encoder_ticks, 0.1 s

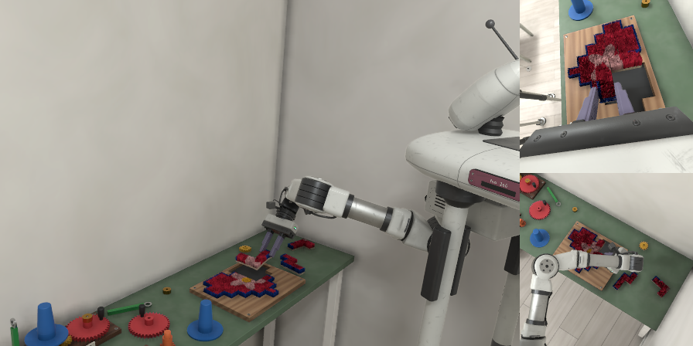R joints -54 105 111 92 98 105 -147, 720 249 96, -27 61 -74, 92 40 0, 29. Torso joints 622. Base. Camera -539 1036 814, 83 -48 -29, -49 -87 6
1434,3239,3311,3092,3161,3238,374,29,622,0,0,2048

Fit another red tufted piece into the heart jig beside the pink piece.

1439,3225,3324,3088,3173,3229,367,25,622,0,0,2048
